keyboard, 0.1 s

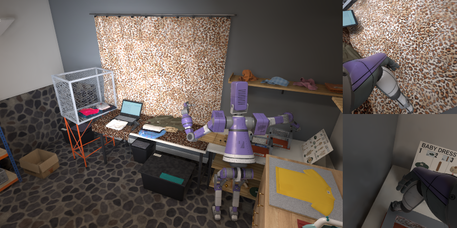R 1415 1168 2029, 15 94 29, 88 1 -48, 31, tips 16 25 124, 23 70 125, 6 71 125, -10 40 66. L 239 918 2191, 77 2 64, 64 0 -77, 96, tips 15 12 123, 21 -106 124, 4 -106 125, -13 -107 122. Base. Camera 1340, 0 43 90, 100 -1 0

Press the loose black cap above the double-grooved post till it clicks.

R> f3 z2
